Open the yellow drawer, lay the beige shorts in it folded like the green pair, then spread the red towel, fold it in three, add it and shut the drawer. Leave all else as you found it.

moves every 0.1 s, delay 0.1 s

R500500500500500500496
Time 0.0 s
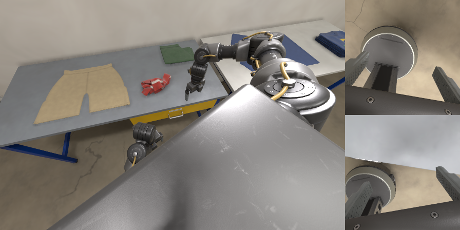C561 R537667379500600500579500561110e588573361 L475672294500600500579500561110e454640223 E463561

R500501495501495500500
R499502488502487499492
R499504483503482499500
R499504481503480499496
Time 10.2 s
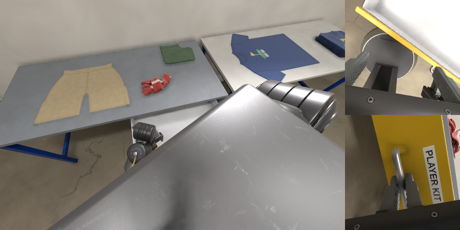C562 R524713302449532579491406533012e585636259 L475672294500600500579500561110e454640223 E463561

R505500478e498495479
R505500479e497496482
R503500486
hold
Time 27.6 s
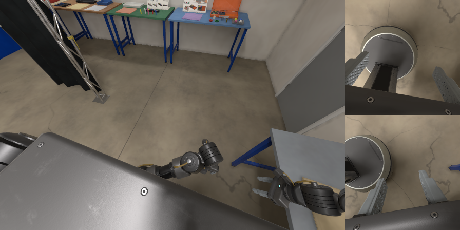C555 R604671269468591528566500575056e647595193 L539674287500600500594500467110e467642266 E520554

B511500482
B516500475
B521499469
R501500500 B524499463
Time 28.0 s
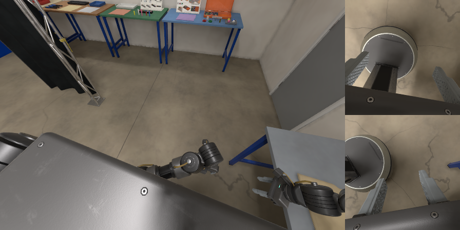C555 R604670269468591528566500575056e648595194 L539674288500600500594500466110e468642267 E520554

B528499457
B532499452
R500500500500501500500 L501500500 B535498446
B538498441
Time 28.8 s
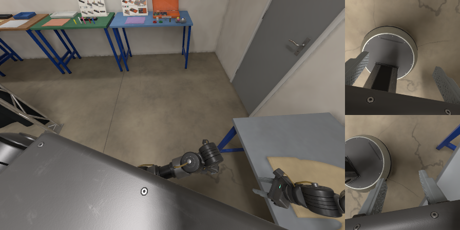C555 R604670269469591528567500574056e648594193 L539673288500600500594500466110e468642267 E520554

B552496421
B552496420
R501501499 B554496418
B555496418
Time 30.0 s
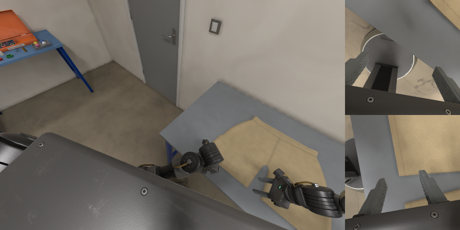C555 R604670268469591528567500574056e648594193 L539673288500600500594500466110e468642267 E520554

B549496427
B546496430
B544496433
R500500500 B541497440
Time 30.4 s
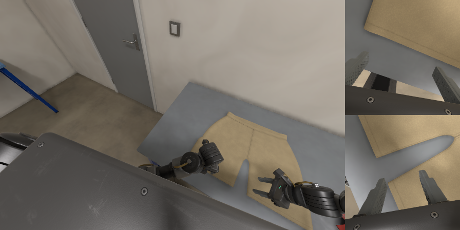C555 R604670268469591528567500575056e648594193 L539674288500600500594500467110e468642267 E520554

B538497445
B534497450
B531498455
B527498464
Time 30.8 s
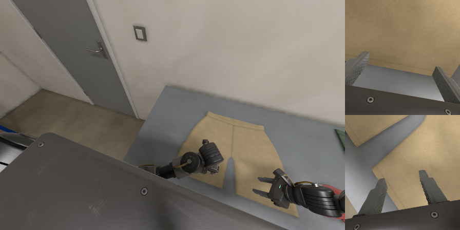C555 R604670268469591528567500575056e647594193 L539674287500600500594500467110e468642267 E520554

R499499500 B523498468
B519499475
B516499480
L499500500 B511499486
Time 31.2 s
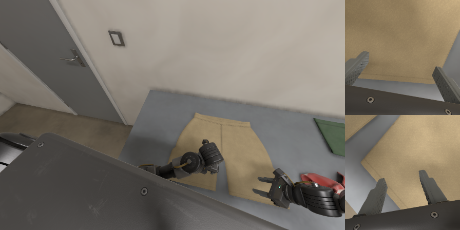C555 R604670269469591528567500575056e647594193 L539674288500600500594500467110e468642267 E520554

R499500501 B506499491
B503499495
B500499491
B499499479
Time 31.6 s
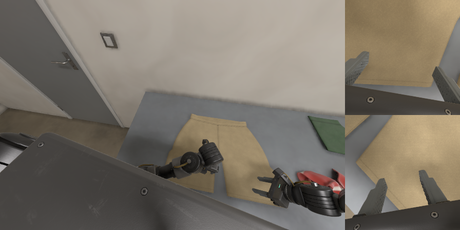C555 R604671269469591528567500575056e647595193 L539674288500600500594500467110e468642267 E520554

R500499499 B500499463
R501500498 B500499450
B500499442
R501500499 B500499433
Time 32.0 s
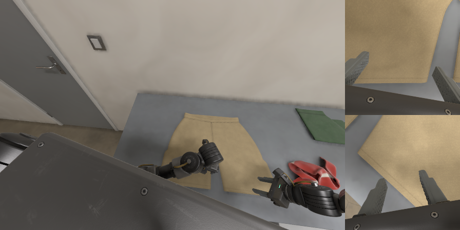C555 R604670269469591528567500575056e647595193 L539674288500600500594500467110e468642267 E520554

L500499499 B500499428
B499499426
B499499426
L500500500 B499499428
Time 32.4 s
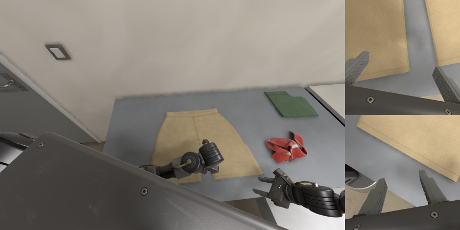C555 R604670269469591528567500575056e647594193 L539673288500600500594500466110e468642267 E520554

B499499433
R499500500 B499499442
B499499452
B499499463
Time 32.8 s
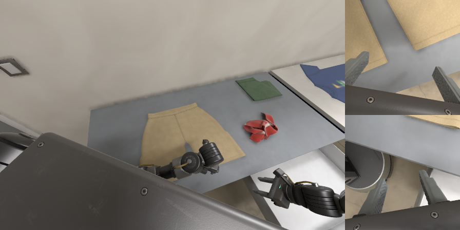C555 R604670269469591528567500574056e647594193 L539674288500600500594500467110e468642267 E520554

R499500501 B499499478
L499500501
R499500502
hold
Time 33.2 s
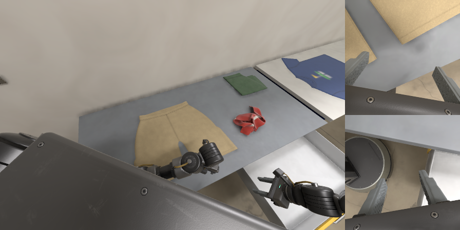C555 R604671269469591528567500575056e647595194 L539673288500600500594500467110e468642268 E520554

L499500500
hold
hold
hold
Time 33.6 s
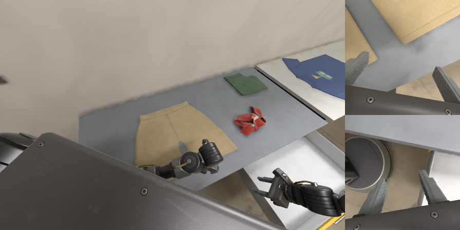C555 R604670269469591528567500574056e647595194 L539673288500600500594500467110e468642267 E520554

hold
R494499502 L494503508504497499496 B500500500
R488498504 L488505515508495498492
R483498504501500501500 L483506520510494497500
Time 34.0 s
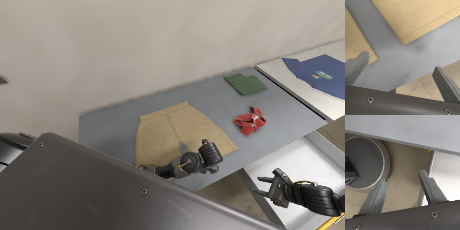C555 R603670269469591528567500575056e647595194 L538674289500600502595500468110e466642268 E520554

R480498504 L482506522511494497496
R479498504 L481505522511493497500
R478498504501500501500 L480504523511493497496
R477499503 L479503524510494497500
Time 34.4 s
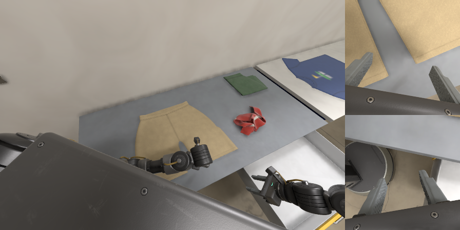C555 R596670271468590529567500574056e645600196 L531676297503598518597501477098e455643278 E520554

R475499503 L477502526509494498495
R473499503 L475500527507493498500
R472499504501500501500 L472499528505492499495
R470500503 L469499530503492500500
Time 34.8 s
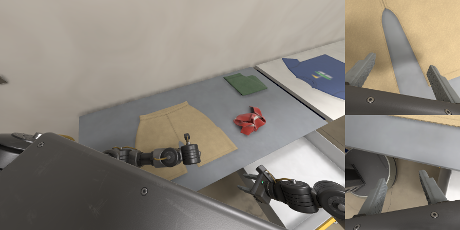C555 R585669272467590530567500575056e642606200 L522677308504595531599500486089e443641288 E520554

R467500503501500501500 L467499531502492500496
R462500502501500501500 L464499533502492500500
R458500502501500501500 L463499535503492500495
R454500502501500502500e482521524 L462498536503492501500
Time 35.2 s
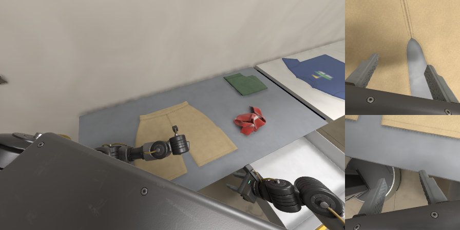C555 R572669273466589531567500574056e636614206 L508677321501594534600500498080e432639290 E520554

R453501502e481519528 L462498535502492501496
R451501501501500501500e480518533 L463498535502492500500
R449501501501500501500e475520534 L465499534503492500495
R447501500501499501500e473519537 L467499531503491500500
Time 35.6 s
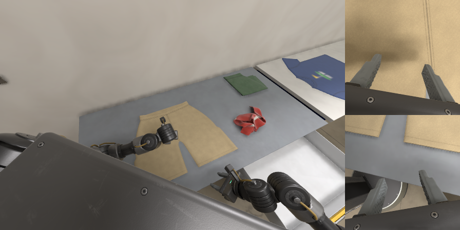C555 R552670274464587533567500574056e627623217 L492676335496593537600500509071e422638289 E520554

R447501500501499501500e469518537 L470499530503492500500
R447501500501500502500e468515538 L472500528502494501500
R449502499501500502500e463515533 L473500527501495501496
R452502499501500501500e459516524 L474501527501496500500
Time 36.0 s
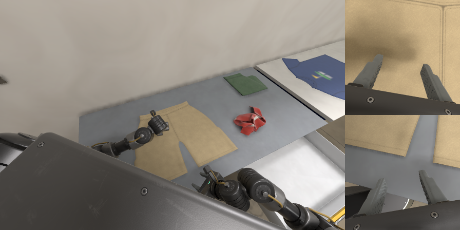C555 R530670274462586534567500575056e614631232 L479676348492592539598500520066e418637287 E520554

R453502498501500501500e457517513 L475501527501496500500
R456501497501500501500e461516502 L474502527501497501500
R459502498501500501500e470513496 L474502528501497501497
R461502498501500501500e481506503 L475503527501496500500
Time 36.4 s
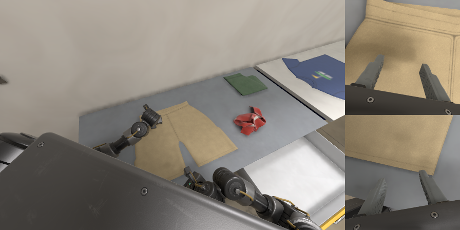C555 R511671273461585535567500574056e598637238 L468676359490591539597500525062e419639284 E520554

R465502498501500501500e490498521 L477503525501496500500
R467501498e491492536 L478503524501496500500
R468502499e486489543 L479503524501497501497
R469503499501499501500e481489540 L481503522500497501500
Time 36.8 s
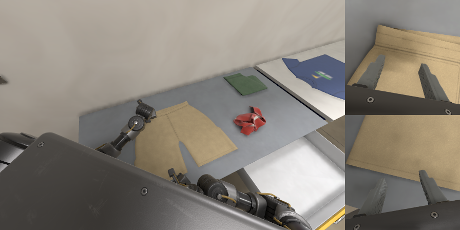C555 R495672272460584536567500574056e590637245 L458678370488591539595500531059e423640284 E520554

R469504498501499502497e477490532 L483502519500496500500
R469505497e474493525 L486502515501496500500
R470505497e472494520 L488501512501496500496
R472505498e472494516 L491500508501496500500
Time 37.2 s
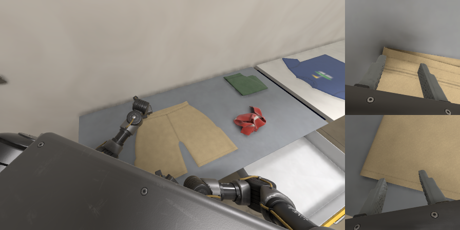C555 R482674271459583537566500575053e580633259 L451679377485591539593500535056e426640287 E520554

R473506497501500501500e473495513 L494500505500497500500
R474506497e474496511 L497501503500498500500
R475506496e474496508
R476505496e475495506 L501499500
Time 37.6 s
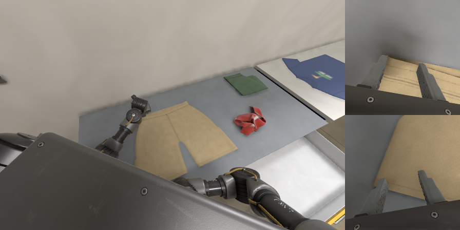C555 R471676270458583538567500575053e569631265 L448679380484591538592500539052e426639289 E520554

R478506496500500501500e478496505
R486504498e487498503
Re496500501
hold
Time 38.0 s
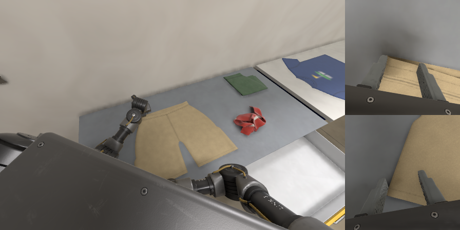C555 R462679269457582538567500575053e560630267 L448679380484591539592500540052e426639289 E520554

hold
hold
R499505499 L500505498
R499511499 L501510496
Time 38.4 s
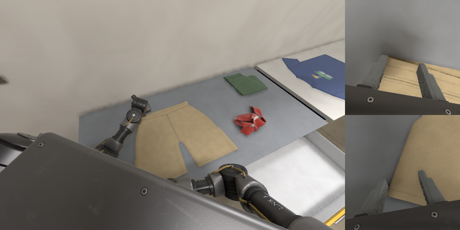C555 R462679269457582538567500575053e560630267 L448679380484591539592500540052e426639289 E520554

R499512500 L501513495
R500511500 L501511496
R499510499 L501510497
R500508499 L501508498
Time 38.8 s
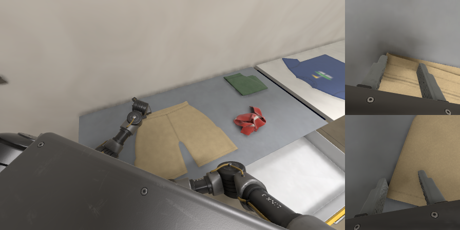C555 R462683268457582538567500575053e559628269 L448684379483591539592500540052e426640287 E520554

R500507500 L501507499
R500506500 L501506499
R500505500 L501505500
R500504500 L500504500
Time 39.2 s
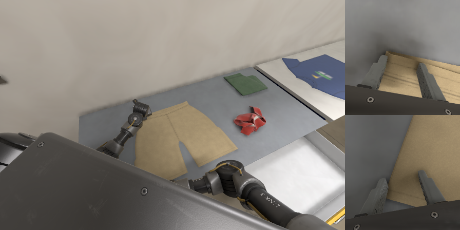C555 R461686268457582538567500575053e558628270 L449687378483591539592500540052e426640286 E520554

R500503500500500500497 L500504500
R500502500500500500509
hold
R500502500499500500490
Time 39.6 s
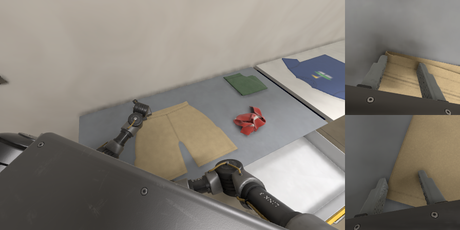C555 R461687269457582539567500574053e557627271 L449687379484591539592499540052e426640287 E520554

hold
hold
hold
hold
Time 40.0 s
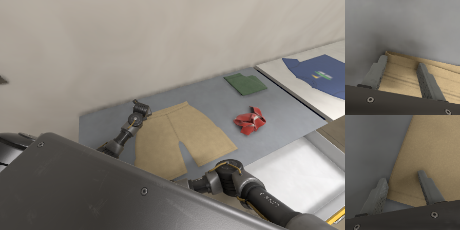C555 R461687269457582539567500575052e557627271 L449687379484591539592499540052e426640287 E520554

hold
R500502500499500500509
hold
hold
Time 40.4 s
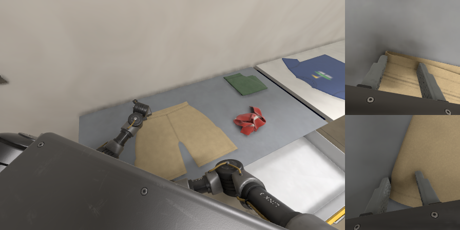C555 R461687269457582538567500574049e557627271 L449687379484591539592500540052e426640287 E520554

hold
hold
R502503502500500500490 L502504500499500501490
R503503503500500500490 L503504501499500501490
R503502503500500499490 L503504502500500500490
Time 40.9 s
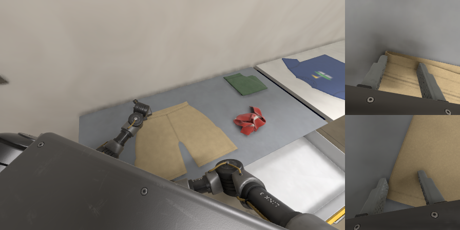C555 R461687269457581539567500575051e558627271 L449687379483590539592500540052e426640287 E520554

R503502503499500499490 L503504502500500500490
R503503503499500500490 L503504501499500500490
R503502503499500500490 L502504501499500500490
R503502503499500500490 L502504501499500500490
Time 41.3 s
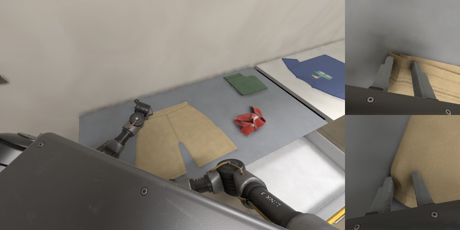C555 R463687270457582539567500575027e559627271 L451687379483591539592500540027e427640288 E520554

R502503502499500500490 L502504502500500500490
R502503502 L503504502500500500490
R502503502500499500492 L503504502500500500491
R503503503 L503504502
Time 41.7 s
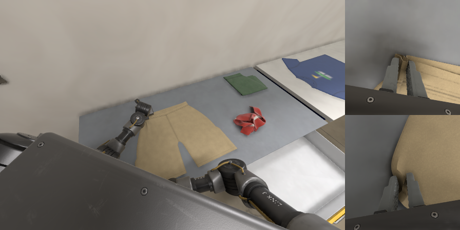C555 R463687271457582539567500574010e560627271 L452687380483590539592500540010e427640289 E520554

R503503503 L502504502499500500495
R504503503 L503504502499500500495
R504503503 L503504503
hold
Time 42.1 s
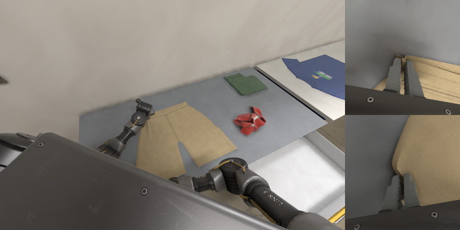C555 R464687272456581538566500575007e561626272 L453687380483591539592500540008e428639290 E520554

hold
hold
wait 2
R502493502499501500500 L501498501500501500500
R503483502498501502500 L502492501501502500500
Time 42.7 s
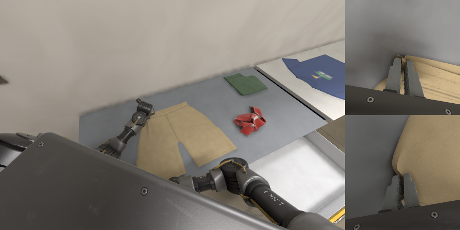C555 R465687272456581538566500575007e562626272 L453687380483591539592500540008e428639290 E520554

R505477503498500503500 L502487502
R506476502498500503500 L503484502501501501500
R507475502499500503500e515504493 L504483502501502501500
R509475503499500503500e515505491 L504484502501502500500
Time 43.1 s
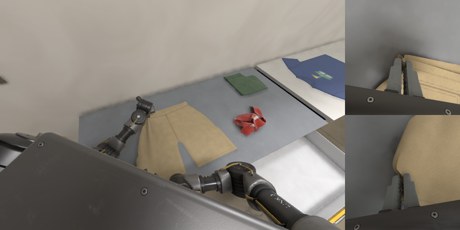C555 R467677273453581536566505575006e567629269 L455681381483590540593500538006e427639290 E520554

R511474505498500504500e516509484 L506483503501502500500
R515474506498500504500 L508483504501502500500
R519473508498500504500 L511482505501502501500
R522473509499500504500e501519464 L512483505501502500500
